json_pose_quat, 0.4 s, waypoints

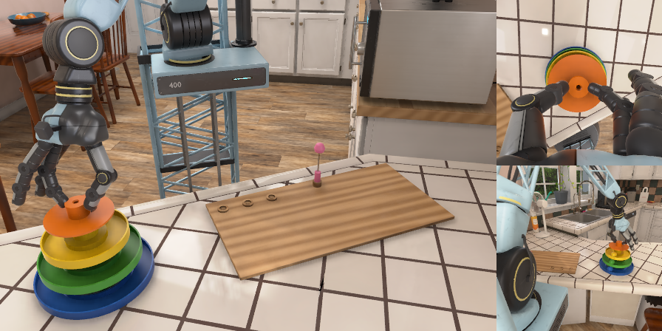R 697 -277 1010, 29 -16 -94, -41 -91 3, 33, tips 0 -30 175, 30 95 176, 0 25 177, -30 94 176. Camera 1390 -89 1455, -84 17 -51, 21 98 -2
{"arm": {"position": [0.697, -0.277, 1.010], "rotation": [0.050, 0.965, -0.203, 0.160], "gripper": 0.033, "thumb": [0.000, -0.030, 0.175], "index": [0.030, 0.095, 0.176], "middle": [0.000, 0.025, 0.177], "ring": [-0.030, 0.094, 0.176]}}

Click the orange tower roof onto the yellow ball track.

{"arm": {"position": [0.697, -0.277, 0.999], "gripper": 0.018, "thumb": [0.000, -0.003, 0.165], "index": [0.030, 0.094, 0.176], "middle": [0.000, -0.014, 0.158], "ring": [-0.030, 0.095, 0.176]}}
